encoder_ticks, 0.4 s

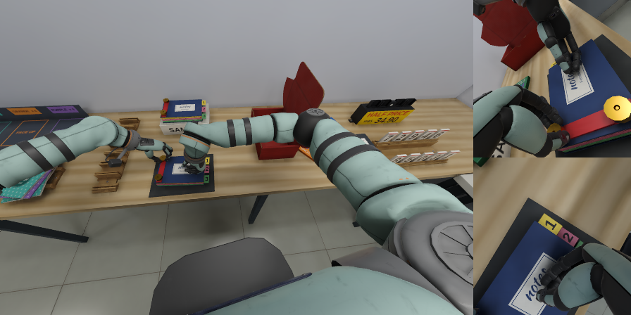R joints 78 28 -76 96 -136 84 -5, 463 64 52, 34 71 -62, -27 -56 -78, 4, tips 13 31 105, 18 48 105, 4 47 105. L joints 70 57 -72 89 122 -55 -31, 519 146 50, -1 -1 -100, -20 98 0, 11, tips 16 -29 104, 19 -50 104, 3 -56 104. Torso joints 232. Base. Camera 135 -19 545, 54 -17 -82, -25 -97 4
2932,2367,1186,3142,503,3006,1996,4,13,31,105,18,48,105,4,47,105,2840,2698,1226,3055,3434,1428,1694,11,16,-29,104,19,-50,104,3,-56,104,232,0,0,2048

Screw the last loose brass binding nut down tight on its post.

2923,2364,1181,3137,496,2997,1998,19,12,31,104,18,49,105,1,77,110,2840,2696,1228,3052,3436,1426,1692,0,6,-51,93,17,-40,100,4,-48,101,231,0,0,2048
